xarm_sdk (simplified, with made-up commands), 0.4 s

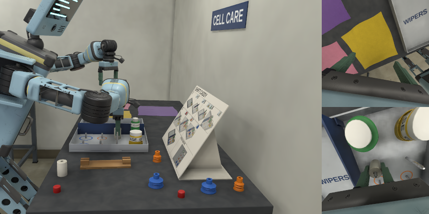R 461 -144 41, 0 0 -100, -16 -99 0, 31. L 468 268 207, 0 -1 -100, -77 -64 1, 110. Base. Camera 251 -1420 462, 30 93 -22, 95 -30 5
right.set_servo_cartesian([461.2, -143.9, 41.2, 179.9, 0.0, -9.3])
right.set_gripper_position(240)
left.set_servo_cartesian([468.3, 268.0, 206.7, 179.5, -0.2, -50.4])
left.set_gripper_position(850)
base.move(0.0, 0.0, 0.0)

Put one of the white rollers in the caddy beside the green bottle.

right.set_servo_cartesian([461.2, -143.9, 41.2, 180.0, -0.1, -9.3])
right.set_gripper_position(394)
left.set_servo_cartesian([468.5, 267.9, 206.8, 179.5, -0.2, -50.4])
